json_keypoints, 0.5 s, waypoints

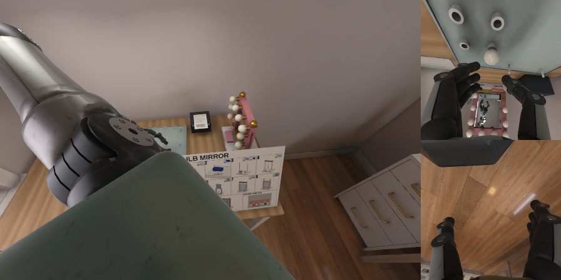R 92 -351 411, 0 -12 -99, 100 4 -1, 126, tips 0 -79 143, 23 77 145, 0 78 144, -23 78 145. L 237 562 849, 49 -33 -81, 54 84 -2, 40, tips 0 30 145, 23 -28 147, 0 -28 147, -23 -27 147. Base. Head 49 53. Camera 100 57 1527, 40 45 -80, 75 -66 0
{"right": {"points": [92.1, -337.0, 530.5, 18.8, -353.7, 411.8, 164.8, -348.6, 410.8], "thumb": [0.0, -78.9, 143.4], "index": [23.0, 77.0, 144.9], "middle": [0.0, 77.6, 144.3], "ring": [-23.0, 77.9, 144.6]}, "left": {"points": [178.3, 601.8, 946.2, 253.1, 586.8, 848.9, 220.6, 536.7, 850.0], "thumb": [0.0, 29.7, 144.9], "index": [23.0, -28.0, 146.6], "middle": [0.0, -27.7, 146.7], "ring": [-23.0, -27.2, 146.8]}, "base": [0.0, 0.0, 0.000], "head": [0.849, 0.921]}

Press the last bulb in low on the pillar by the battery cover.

{"right": {"points": [92.2, -336.9, 530.4, 19.0, -353.7, 411.7, 165.0, -348.6, 410.8], "thumb": [0.0, -79.5, 142.6], "index": [23.0, 76.9, 145.2], "middle": [0.0, 77.7, 144.3], "ring": [-23.0, 77.9, 144.3]}, "left": {"points": [178.0, 601.2, 906.5, 252.0, 586.9, 808.5, 220.1, 536.2, 810.1], "thumb": [0.0, 29.3, 144.8], "index": [23.0, -28.2, 146.6], "middle": [0.0, -28.1, 146.7], "ring": [-23.0, -26.7, 146.9]}, "base": [0.2, -0.1, 0.000], "head": [0.847, 0.921]}
